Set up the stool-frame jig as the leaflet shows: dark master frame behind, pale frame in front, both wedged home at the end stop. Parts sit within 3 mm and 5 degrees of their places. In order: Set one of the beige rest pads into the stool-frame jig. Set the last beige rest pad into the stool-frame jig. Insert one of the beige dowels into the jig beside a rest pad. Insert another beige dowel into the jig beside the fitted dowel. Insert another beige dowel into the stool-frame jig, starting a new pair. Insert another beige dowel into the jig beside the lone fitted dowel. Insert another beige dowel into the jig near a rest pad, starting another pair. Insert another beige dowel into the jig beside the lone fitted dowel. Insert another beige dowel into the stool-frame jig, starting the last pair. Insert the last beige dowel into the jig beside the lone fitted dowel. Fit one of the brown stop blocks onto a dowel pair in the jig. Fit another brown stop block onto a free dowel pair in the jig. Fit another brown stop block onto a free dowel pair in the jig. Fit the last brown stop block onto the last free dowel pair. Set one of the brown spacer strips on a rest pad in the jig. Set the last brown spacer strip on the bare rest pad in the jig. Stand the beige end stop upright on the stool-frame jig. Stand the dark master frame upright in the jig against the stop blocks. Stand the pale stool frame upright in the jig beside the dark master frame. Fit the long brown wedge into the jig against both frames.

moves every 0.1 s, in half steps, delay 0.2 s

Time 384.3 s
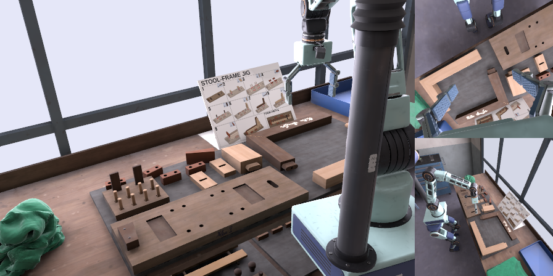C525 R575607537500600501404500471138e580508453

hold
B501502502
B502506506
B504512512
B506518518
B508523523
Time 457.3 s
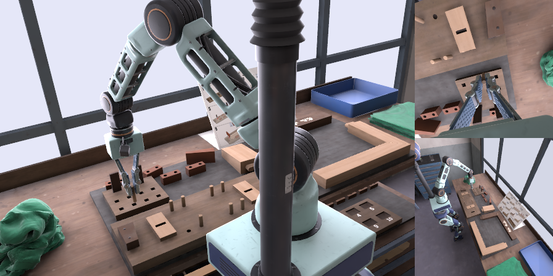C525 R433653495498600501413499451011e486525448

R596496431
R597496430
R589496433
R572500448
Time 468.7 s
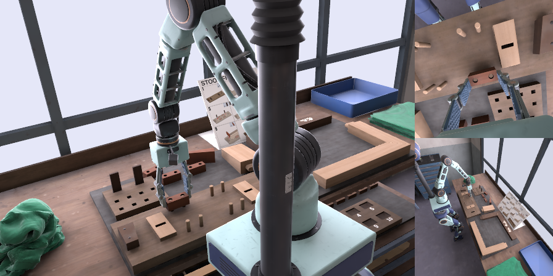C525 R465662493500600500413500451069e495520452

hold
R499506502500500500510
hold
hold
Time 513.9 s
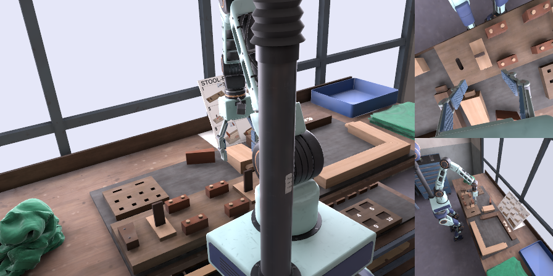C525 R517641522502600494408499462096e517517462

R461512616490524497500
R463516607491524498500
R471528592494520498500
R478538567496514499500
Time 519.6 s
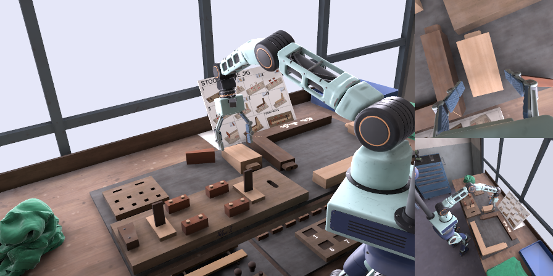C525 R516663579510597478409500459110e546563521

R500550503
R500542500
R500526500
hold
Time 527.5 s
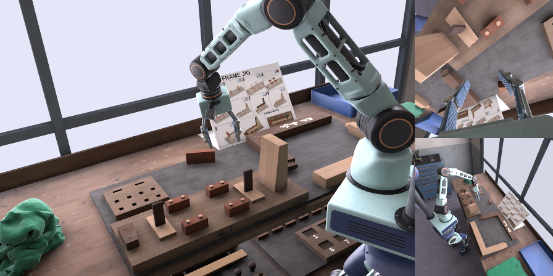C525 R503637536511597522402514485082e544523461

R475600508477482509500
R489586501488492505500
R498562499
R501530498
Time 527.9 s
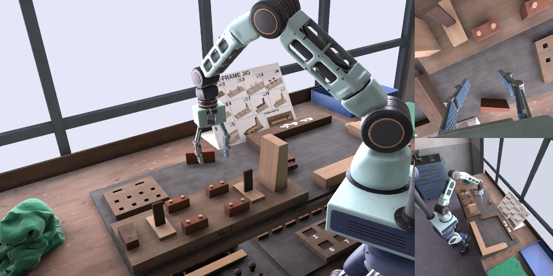C525 R495655539501600500407501464082e540532482

R503510497
hold
hold
hold
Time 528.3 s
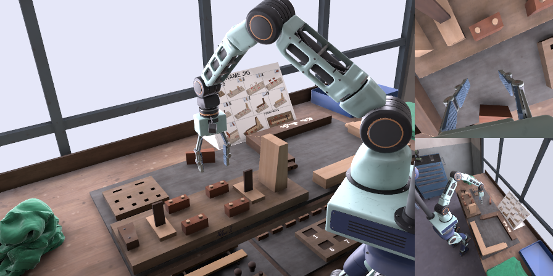C525 R495660539500600499407500464082e537536486

B499498500
B497494501
B494489501
B492484502
B490480502
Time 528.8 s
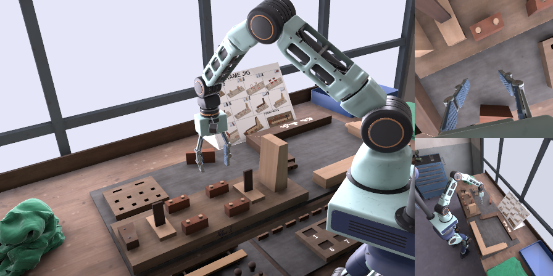C525 R496661539500600499407500464082e539536486

B489476503
B487473503
B485470503
B483467503
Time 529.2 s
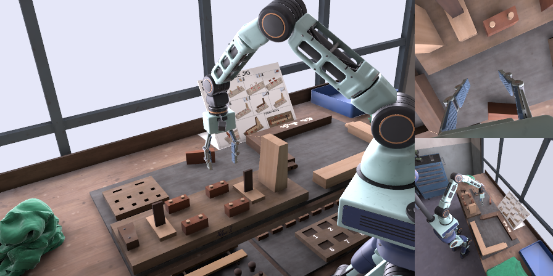C525 R502661543500600499407500463082e546536490

B482465504
B482464504
B482463504
B482463504
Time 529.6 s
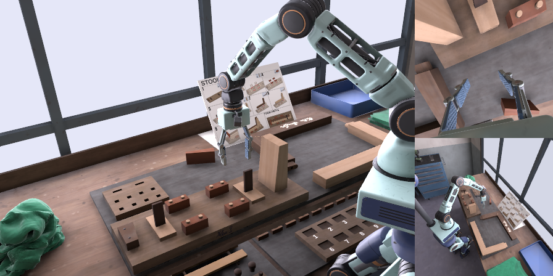C525 R516661550500600499407500462082e560536497

B481462505
B482463504
B483465504
B484468504
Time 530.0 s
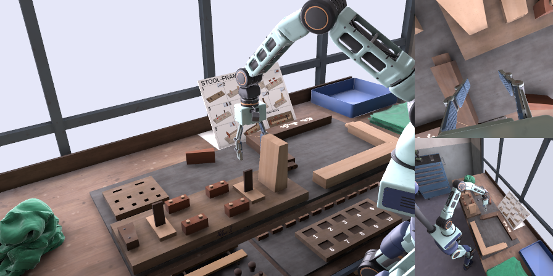C525 R531661557500600499408500461082e575536505

B485470503
B486472503
B488476503
B490480502
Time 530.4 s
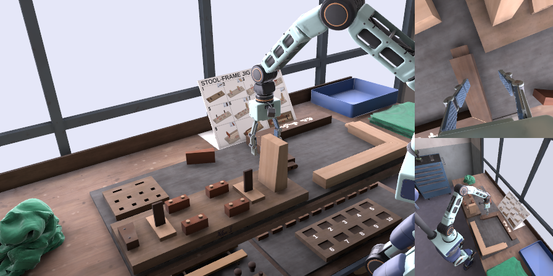C525 R544661564500600499408500460082e589536513

B492484501
B494488501
B496493501
hold
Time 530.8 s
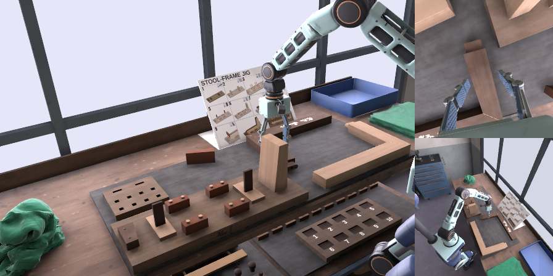C525 R553661569500600499409500459082e598536518

hold
hold
R500486500506500502500
R499472502513500506500
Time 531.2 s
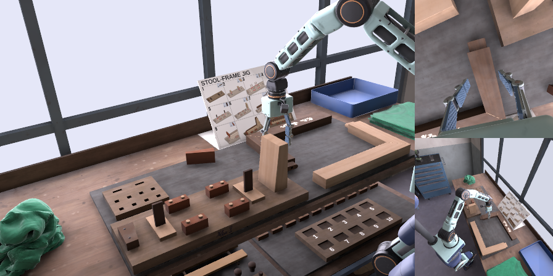C525 R554661570500600499409500459082e599536519

R499476502527500512500
R499490502540500517500
R497498500552500522500
R496498502561500524500
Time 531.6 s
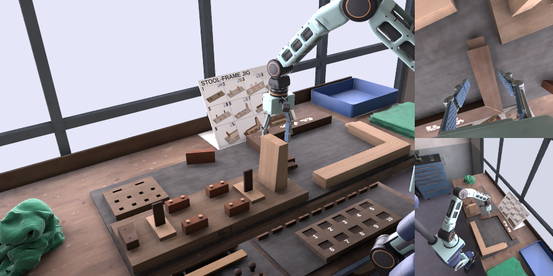C525 R554657570495599510409500459082e602531513

R494496501558500524500
R494496501547500521500
R497506503533500514500
R499516502521500507500
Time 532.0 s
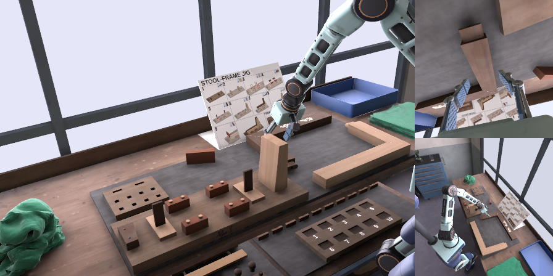C525 R553656570479586547409499459082e600529491

R500514500
hold
hold
R500502500
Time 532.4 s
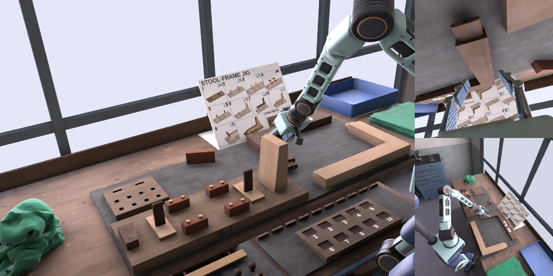C525 R553658570473575560409500459082e594537478

hold
hold
hold
R499518502502500501500
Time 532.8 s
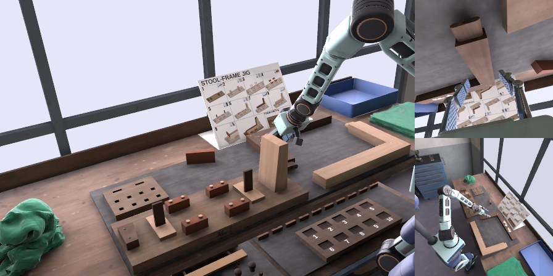C525 R553659570473575560409500459082e594537478

R499536502502502504500
R499548502
R500548500
R502544501
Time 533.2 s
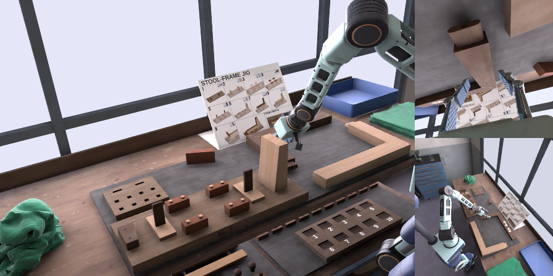C525 R553664570473574561408499460082e591540479

R500536500
R500522500
R500506500
hold
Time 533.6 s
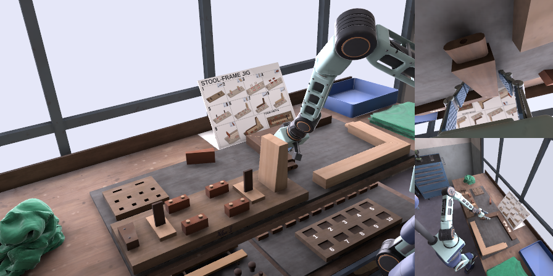C525 R553673570473574561408499460082e586547481

R500500500500498500467
R500500500
hold
hold
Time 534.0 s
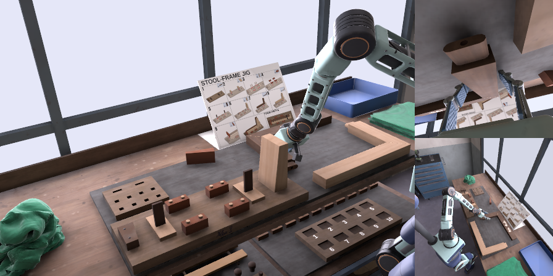C525 R553673571472574561409499460078e586548482

hold
hold
hold
hold
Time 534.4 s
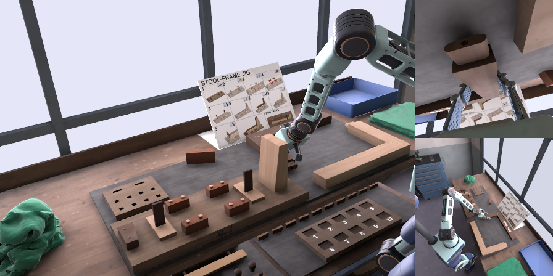C525 R553673571472574561409499460062e586548482

R497490500494500495500
R496478505486500491500
R491458511475500487500
R489444517467500483500
R485434524464500481500
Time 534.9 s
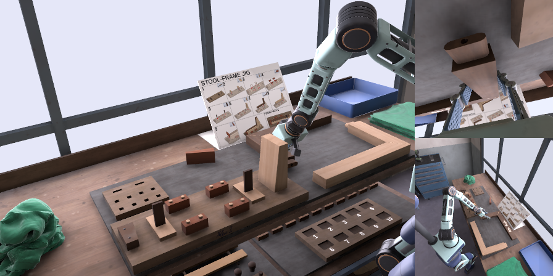C525 R552670571476579556408500460062e588544485

R483428530462500479500
R479428538460498480500
R478432542461498481500
R475438546466498482500
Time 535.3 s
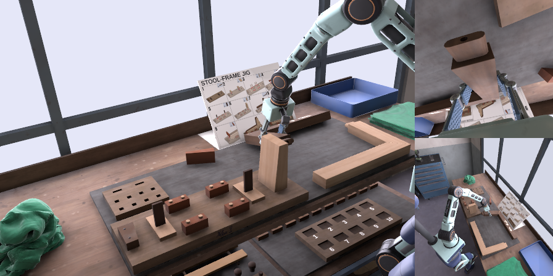C525 R549656576491595529409504460062e599532504

R472442550469500485500
R473444548476500488500
R476444545484500492500
R480440533491500495500
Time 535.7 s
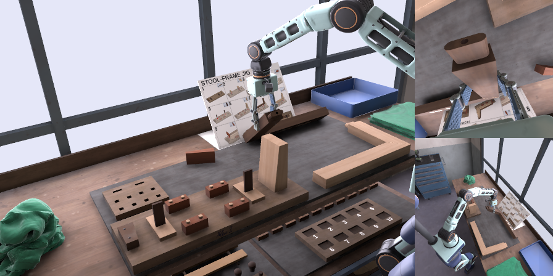C525 R544643586506600502410507457062e598540523

R488436518496500499500
R497426497499502502500
R508420481
R518418466
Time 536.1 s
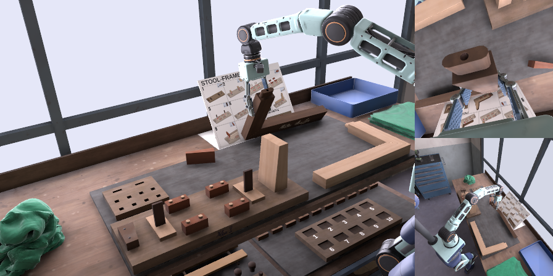C525 R540631591509599492410505456062e596551535

R521418450509500489500
R522426448
R521436453508500491500
R517454467
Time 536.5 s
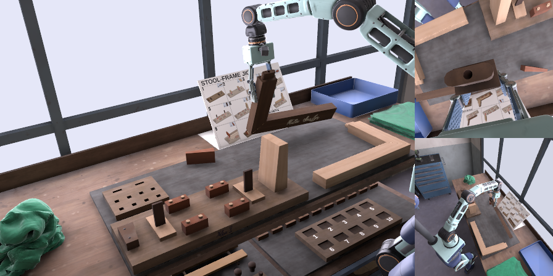C525 R544615583508599492410504457062e601540529

R511470480
R505484491
R503490497
hold
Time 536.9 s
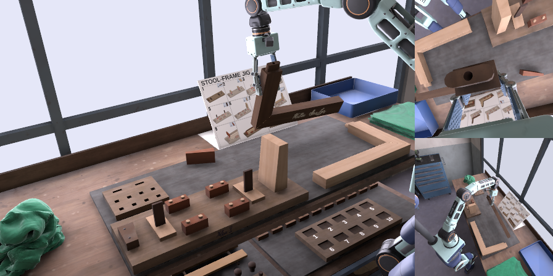C525 R547607577509599492410504457062e605532523

R503494500509500492500
hold
R501494498508500491500
hold
hold
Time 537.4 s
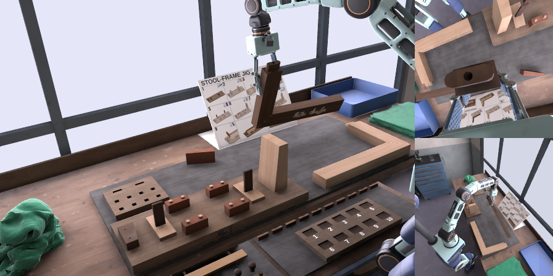C525 R547607576509599494410506457062e605531522

hold
hold
R503492500
R504492498
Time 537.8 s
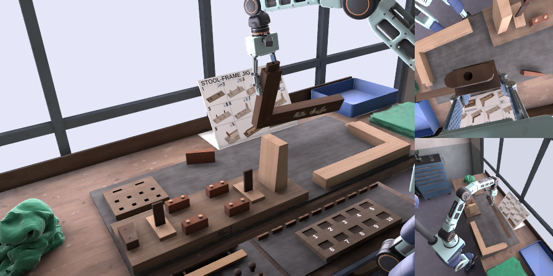C525 R547607576510599494410506457062e605532522

R504492498508500494500
hold
hold
hold
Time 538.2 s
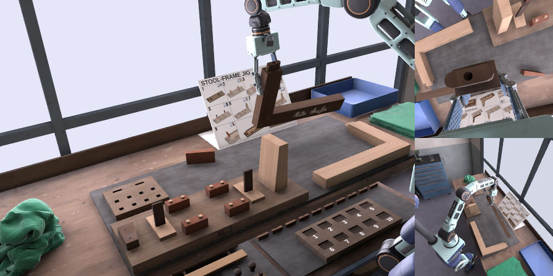C525 R547607576510599494410507457062e605531521

R504490495506498492500
R506484489506496492500
R512472476506492492500
R518462463506486492500
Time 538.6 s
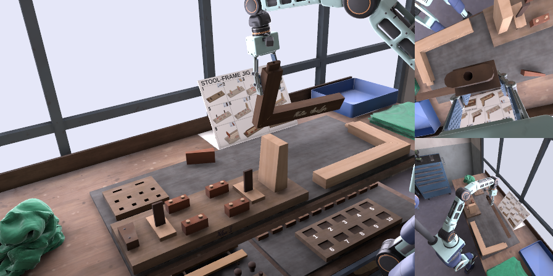C525 R547607576510599494410507456062e605531521

R523446447508480491500
R525436432506474489500
R525430425507466488500
R525430422506458487500
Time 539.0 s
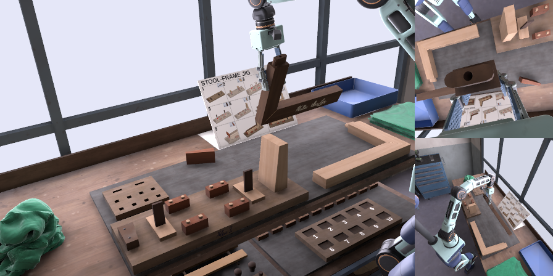C525 R551598566513599497417509445062e610525515

R520436426504450485500
R513446431503446484500
R504456441504442483500
R501462449504440483500
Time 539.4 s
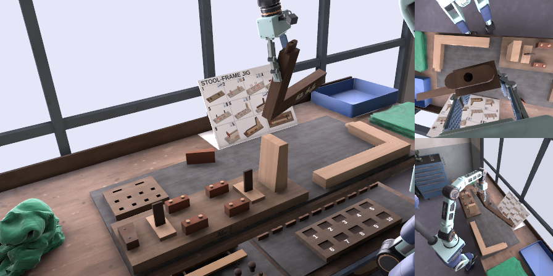C525 R556585550519598503441514420062e618517505

R496470455504438483500
R492476460503438484500
R490480465504440485500
R488480467506440487500
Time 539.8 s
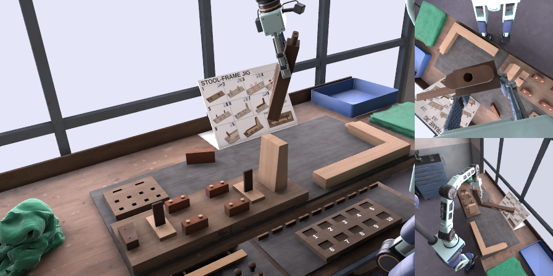C525 R556579540526596510480516403062e620515501

R484480466507440488500
R480482468509440489500
R474488471509440492500
R470490473509440495500
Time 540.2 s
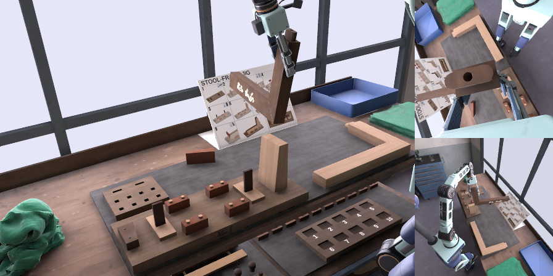C525 R553576532528593523534513407062e619515498

R468490476511440499500
R464492478512440505500
R461492478510440503500
R458494478510440500500
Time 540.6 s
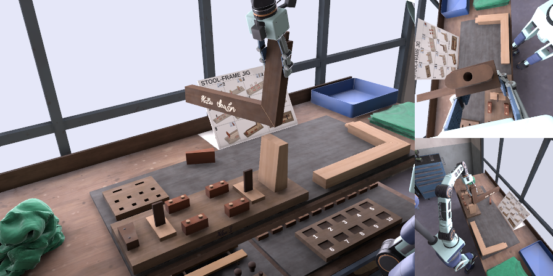C525 R546576526519591538574512434062e620515494

R457498480509440502500
R457498480509438505500
R460500480509440505500
R463506482506442505500
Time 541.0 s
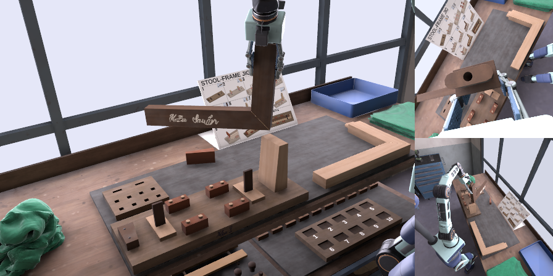C525 R537576522501589546597511477062e624513492

R467520486505446507500
R476530488505452507500
R486542491502458507500
R491550495499464504500
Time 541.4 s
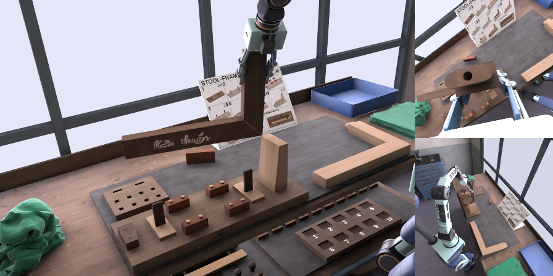C525 R529581519482587546597509521062e629511492

R496546499498474506500
R498536499498484506500
R501520498498490509500
R504508498496494507500
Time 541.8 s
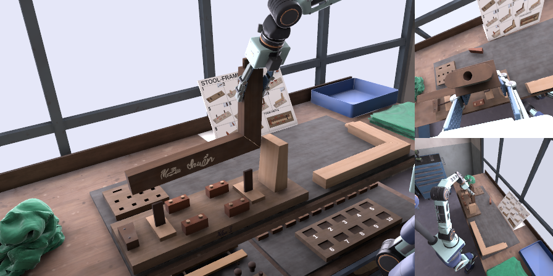C525 R527592518472587541589507546062e632509493

R501498498
hold
R500492500494502513500
R503492497491500514500
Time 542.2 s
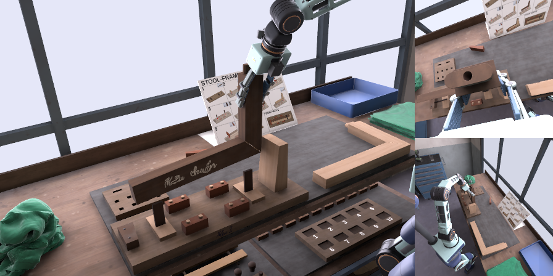C525 R527595518471587540586507550062e632509494

hold
R503494500
R500496500495500509500
hold
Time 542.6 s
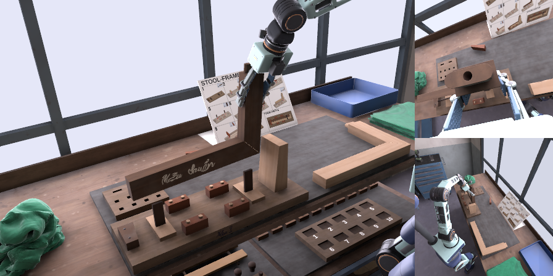C525 R527595518468587538586510549062e634509494

hold
R503494500
R503502497494500511500
R507512498491500511500
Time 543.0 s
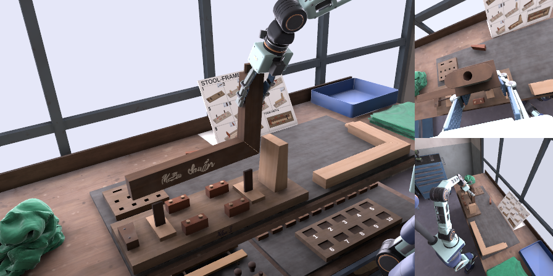C525 R527595518468587537586511549062e634509494

R508520499493500512500
R508530499
R508536494494500508500
R508536494e491504495
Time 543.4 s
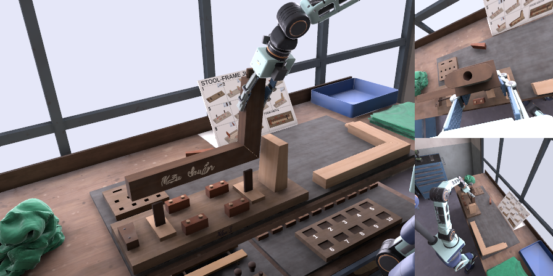C525 R528599518465587535586515549062e635508494

R507532495
R507524495
R507518495
R505508497
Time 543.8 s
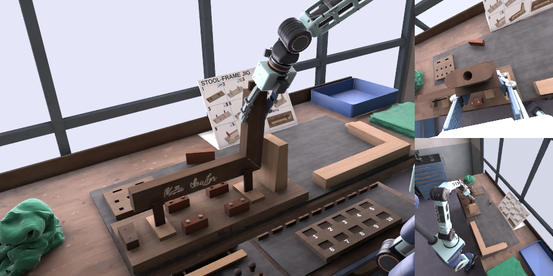C525 R529608517465587534586515549062e633509493

R501500498
hold
hold
hold
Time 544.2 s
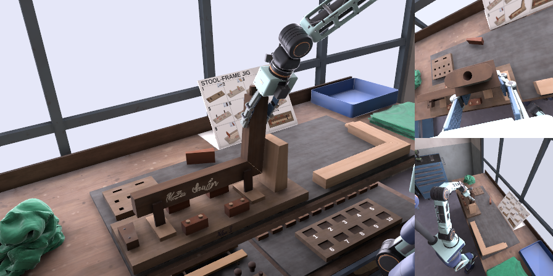C525 R530612517466587534586515549062e632510493

hold
R501494498497500510500
hold
hold
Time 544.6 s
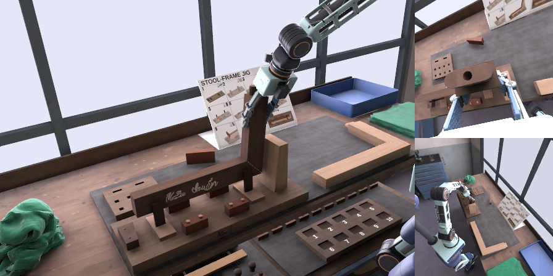C525 R530612517465587534586515549062e632510493

R503492500494500508500
hold
hold
hold
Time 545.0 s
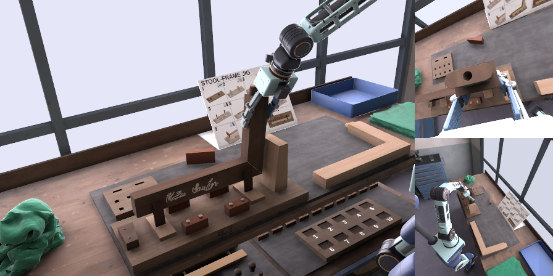C525 R530612517465588533586516549062e632509493

R500494497
R498494499
R498492499
R498492499
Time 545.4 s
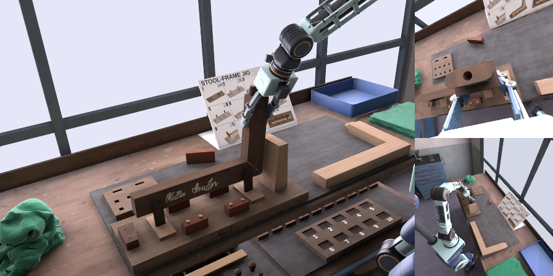C525 R530612517465588533586516549062e632509493

hold
hold
hold
R505496494498500509500
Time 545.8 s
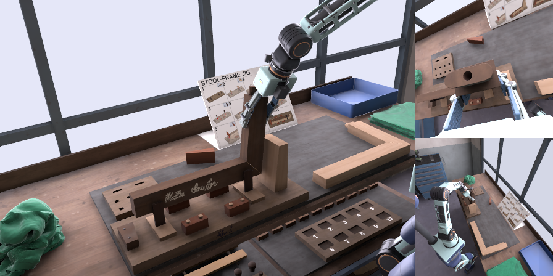C525 R529612517465588533586516549062e632510493

R510500490499498507500
R510502490
R505506497495498506500
R500506500
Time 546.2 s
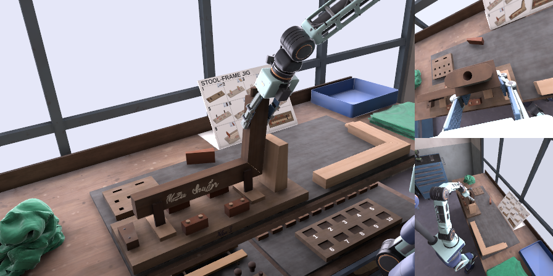C525 R531613516465587535586514550062e632509493

R501508498
R501508498
R503508500
R504508501
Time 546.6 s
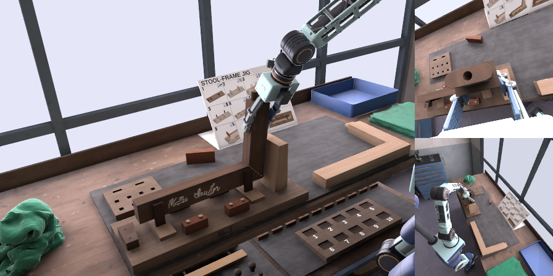C525 R531616516465587535586514550062e631510493

R506510499496500507500
R504510498
R503510500
hold
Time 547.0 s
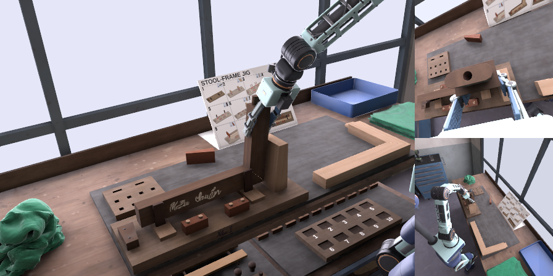C525 R531620516465587535586514550062e629510493

R503496500
hold
hold
hold
hold
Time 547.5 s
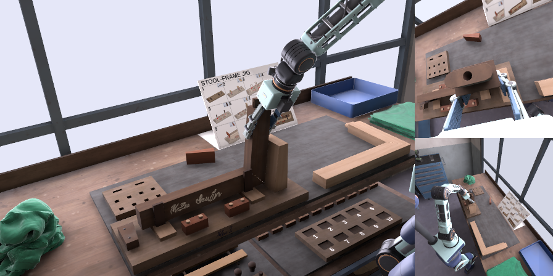C525 R532621516465587535586514549062e629511493

R500500500500500500519
hold
hold
hold
R503498500
